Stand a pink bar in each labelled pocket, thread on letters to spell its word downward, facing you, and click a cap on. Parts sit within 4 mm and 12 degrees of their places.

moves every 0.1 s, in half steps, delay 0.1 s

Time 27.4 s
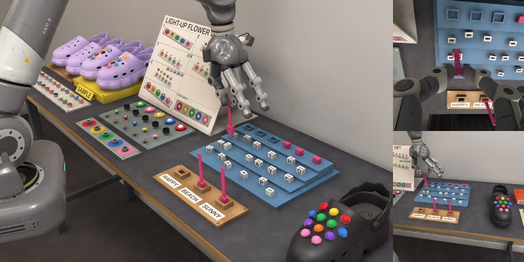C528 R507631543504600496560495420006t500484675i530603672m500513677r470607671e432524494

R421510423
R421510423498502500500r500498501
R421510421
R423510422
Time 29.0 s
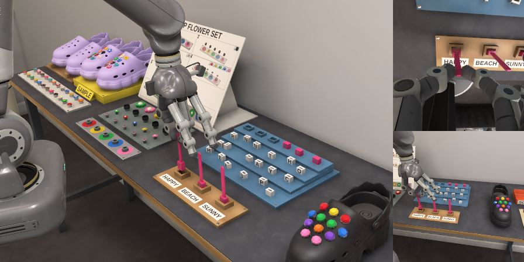C528 R476638512503600495560494420006t500484675i530600673m500513677r470601674e407509471

R500516500502500500500
R500516500
R500514498
hold
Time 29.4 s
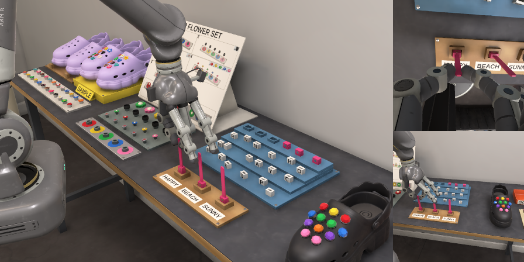C528 R476641512503600496560495420006t500484675i530600673m500513677r470601674e409510472

R500502500
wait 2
Rt500503499m500496499r500499500
Rt500501500m500499500
Rt500499500m500501500r500501500
Rt500498500m500502500r500501500
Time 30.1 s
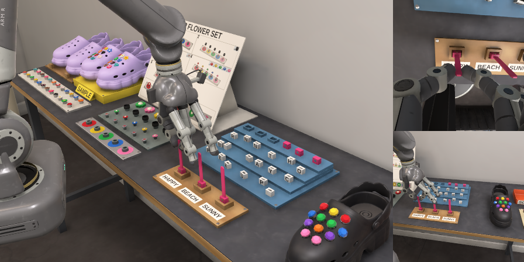C528 R476642512503600496560495420008t500483675i530600673m500514678r470601674e410510473

Rt500496500m500503500
Rt500496500m500504500
Rt500496500i500507496m500504500r500506496
Rt500497500i500514492m500503500r500514491
Ri500518488m500502500r500516489
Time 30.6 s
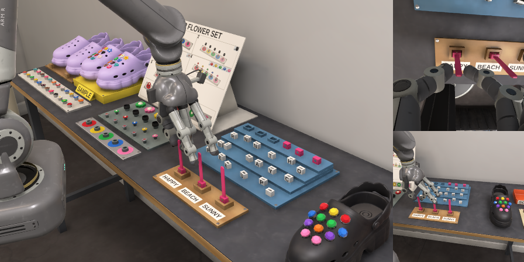C528 R476642512503600496560495420016t500479675i530601673m500518678r470602673e410510473

Rt500498500i500515489m500502500r500515489
R500498500i500511492r500510492
R500482500r500507495
R502464500i500503498
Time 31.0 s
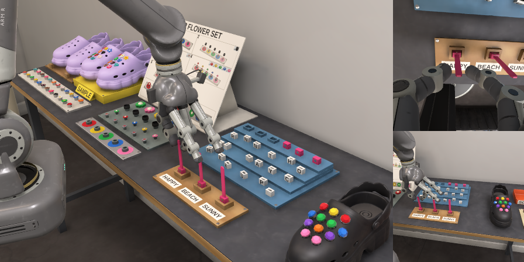C528 R476642512503600496560495420020t500477675i530621660m500521678r470621660e410510473

R512444497i500501499r500502498
R528436496
R556472495502500502500
R582516491
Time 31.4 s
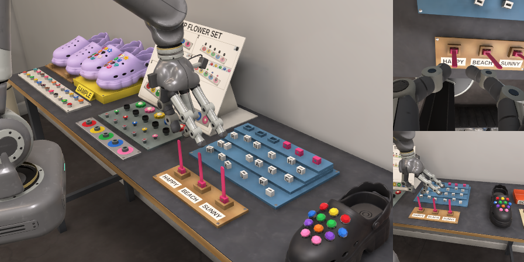C528 R479631511504600496560495420021t500477675i530624657m500521678r470624657e406509469

R594542490502498504500
R594542490
R591542489502500500500
R592542491502500500500
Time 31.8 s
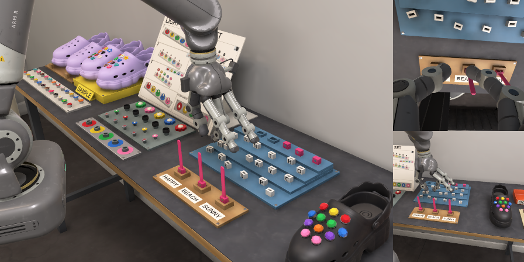C528 R498636510501600498561497421021t500477675i530625657m500521678r470624657e421514477

R594542490504500500500
R594542490504500500500
R589542489
R584540491502498500500
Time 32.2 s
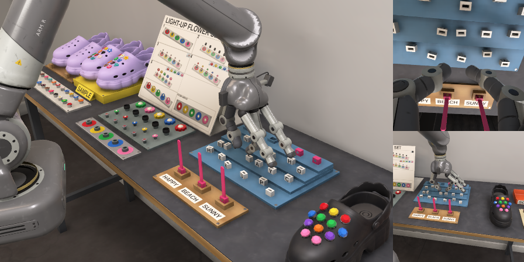C528 R518646507500600499561500421021t500477675i530625657m500521678r470624657e439523483

R566530494
R544520495
R520508499
R506502500
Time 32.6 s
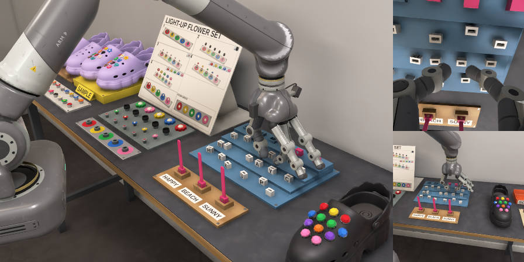C528 R532652506499600500562501422021t500477675i530625657m500521678r470624657e451533485

hold
R500500500
hold
R500506500
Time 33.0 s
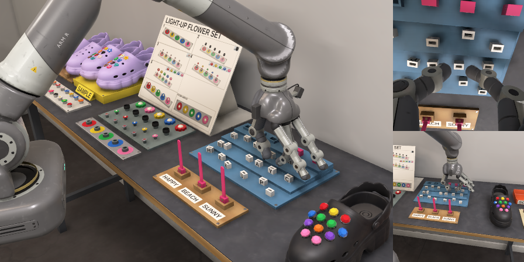C528 R533653506500600500562500421021t500477675i530625657m500521678r470624657e451533485

R500514498500502500500
R498524498
R498528500
R500524500
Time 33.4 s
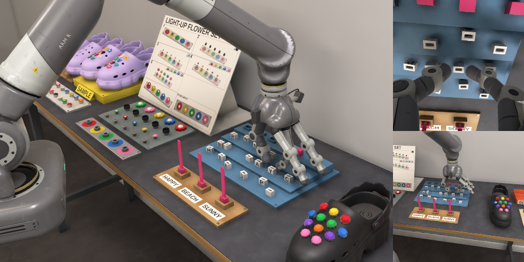C528 R533657506500600500561500421021t500477675i530625657m500521678r470624657e453535485

R500516500
hold
R500502500
Rt500501500i500499501m500497500r500499501
Rt500504499i500495504m500493498r500495504
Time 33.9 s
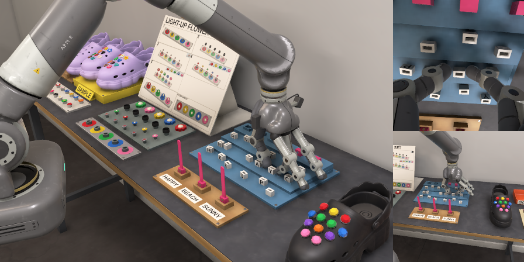C528 R533659506500600500561500421021t500477675i530625657m500521678r470624657e453536485

Ri500493506m500494498r500493506
Ri500493506m500496499r500492506
R500498498t500502500i500492506m500499500r500493506
R500482496i500495504r500493505
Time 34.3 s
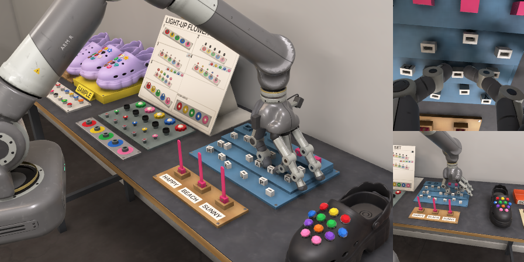C528 R533659506500600500561501421015t500478675i530619662m500517677r470618662e453536485

R494462498r500494504
R468446504i500498501m500498500
R440440508i500499500
R417446511m500497499
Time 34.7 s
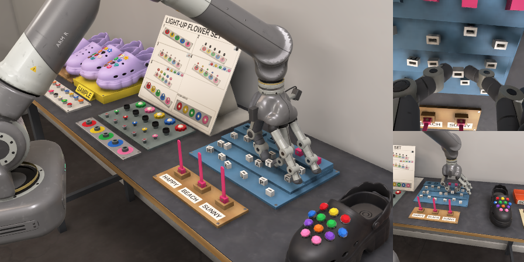C528 R530652506500600500561500421016t500479675i530613666m500518677r470610668e449531484

R405460512500502500500t500502500i500498501
R401466512
R401466512500502502500
R400466510m500497499
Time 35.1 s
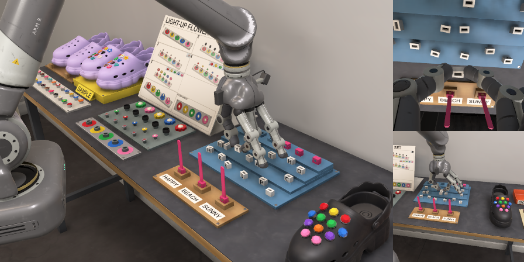C528 R511642508501600501560500420015t500479676i530611667m500517677r470610668e432519481

R399466512
R401466514500502502500
R407468512
R428476508
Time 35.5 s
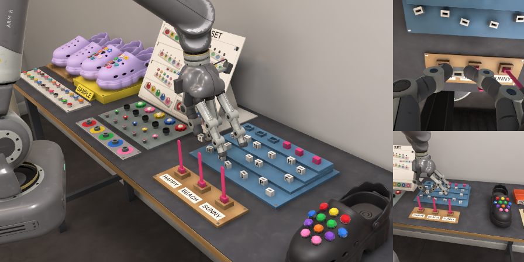C528 R489635511501600501559500419015t500479676i530610668m500517677r470610668e414511473

R452482505
R476492503
R492498502
hold
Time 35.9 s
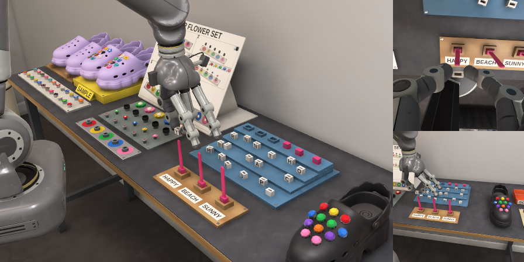C528 R477631512501600501559501419015t500479676i530610668m500517677r470610668e405509468

hold
R500508500502502502500
R500518500502504502500
R500522500502504502500
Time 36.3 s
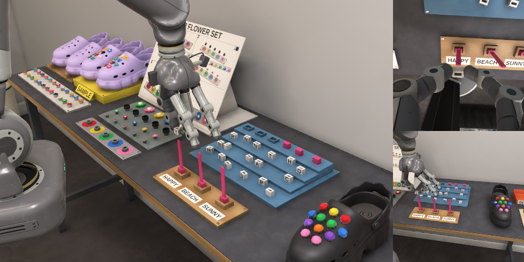C528 R477631512500600502559502419015t500479676i530610668m500517677r470610668e406509468

R500518500
R500516500
R500518500
R500532500
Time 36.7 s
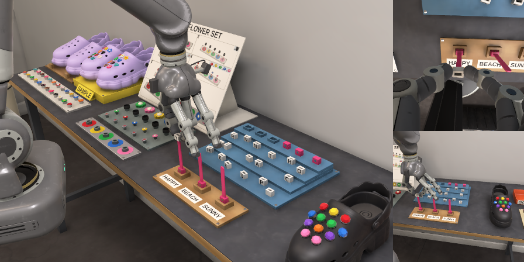C528 R477636512499600503557503418015t500479676i530610668m500517677r470610668e408509470

R500544498
R500552498
R500552500
R498550500
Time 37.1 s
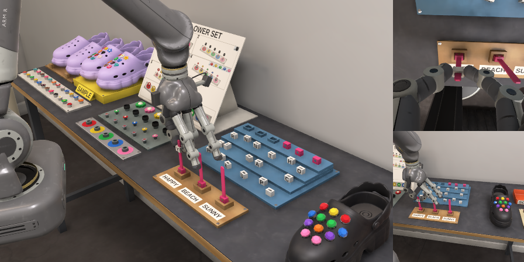C528 R477645512499600502557503418015t500479676i530610668m500517677r470610668e413511474

R498548500
R500534500
R502518500
R500506500
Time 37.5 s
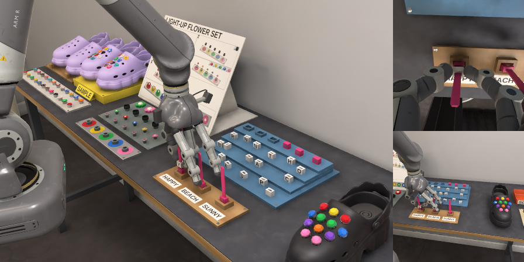C528 R477655512499600502557503418015t500479676i530610668m500517677r470610668e419513478

hold
hold
R500500500
Rm500498499
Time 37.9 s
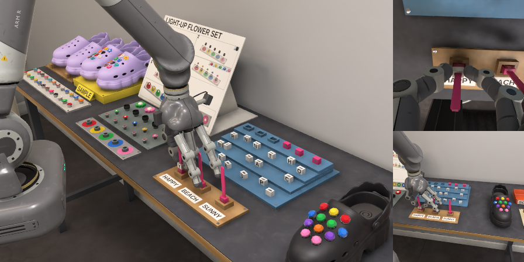C528 R477655512499600503557503418015t500479676i530610668m500517677r470610668e419514478

Rt500501500m500499500
Rt500499500m500501500
Rt500498500m500502500
Rt500497500m500503500
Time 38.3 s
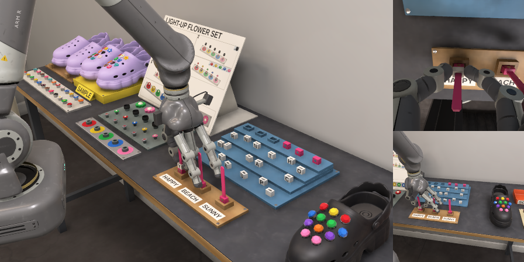C528 R477656512499600503557503418016t500479676i530610668m500518678r470610668e419514478

Rm500502500
Ri500505496r500505496
Rt500499500i500509493m500501500r500510493
R500498500i500510493m500501500r500510493
R500482500i500507495r500508494
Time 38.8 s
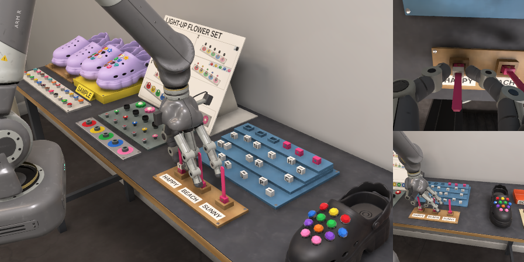C528 R477656512499600503557503418022t500476676i530615664m500521678r470615664e419514478

R500460500i500506496r500505496
R500432500500498500500m500501501r500504497
R500410500
R500398500498496500500i500501499m500501500r500501499
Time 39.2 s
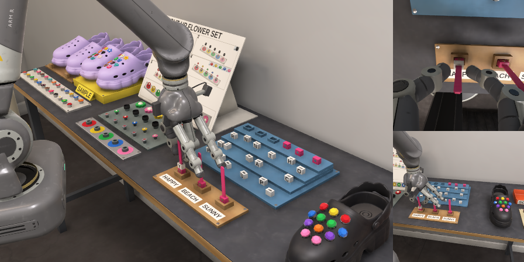C528 R477647512499600503558503418023t500476676i530624658m500522678r470624658e414511474

R506402498498496500500
R533434490498496500500
R563472478498494500500r500503497
R579516473
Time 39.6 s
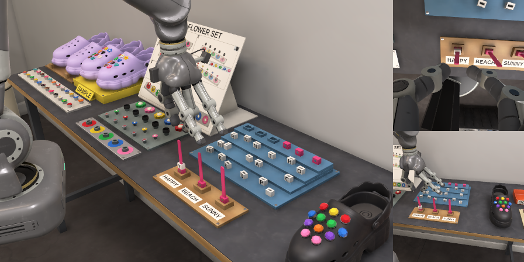C528 R480628511500600502560501420024t500476676i530624657m500522678r470622660e406509468

R582546471498496500500
R583560473500494500500
R583560473500494500500
R582560471500496498500
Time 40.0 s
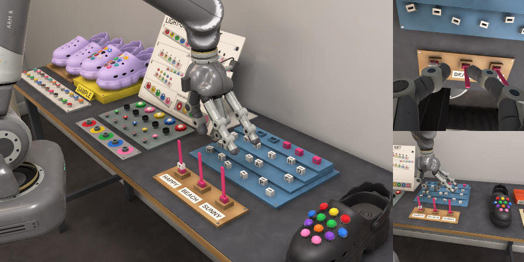C528 R497635505499600501563501422024t500476676i530624657m500523678r470622659e420513475

R582560469
R582558469500498496500
R576554471
R561544480500498498500
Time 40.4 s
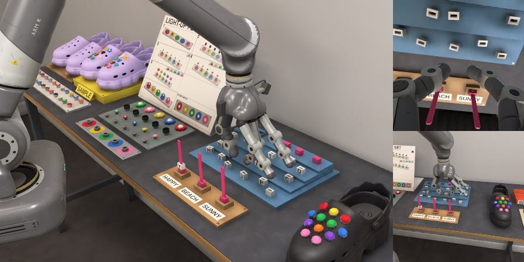C528 R515648499499600500565501424024t500476676i530624657m500523678r470622659e437522479

R541530486
R520514493
hold
hold
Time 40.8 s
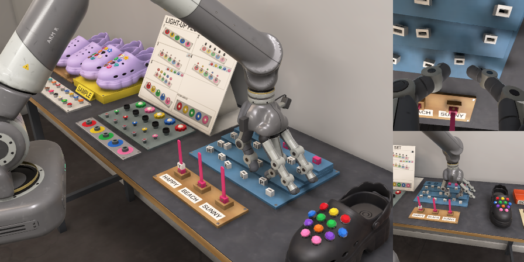C528 R525655496499600500566501425024t500476676i530624657m500523678r470622659e446528480

R500500500
R500502500
R500506500
R498512500
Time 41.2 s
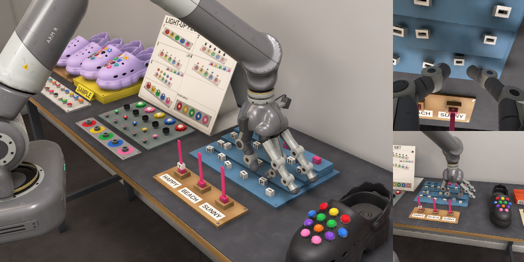C528 R525655496500600500566500425024t500476676i530624657m500523678r470622659e446528481

R500522500
R500528500
R500524500
R500516500
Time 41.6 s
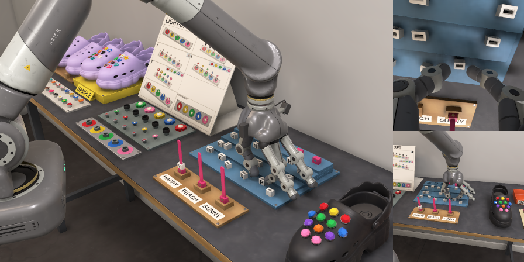C528 R525659496500600500566500425024t500476676i530624657m500523678r470622659e448530481

hold
hold
Rt500504500m500496500r500503498
Rt500505500
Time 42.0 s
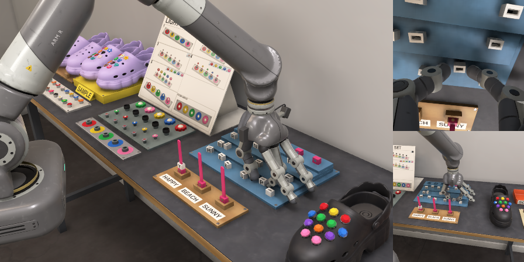C528 R525661496500600500566501425023t500476676i530624657m500523678r470622659e449530481

Rm500496500
R500504498t500504500m500495500
Rt500502499i500498501m500496499r500499501
Rt500502499i500494505r500494505
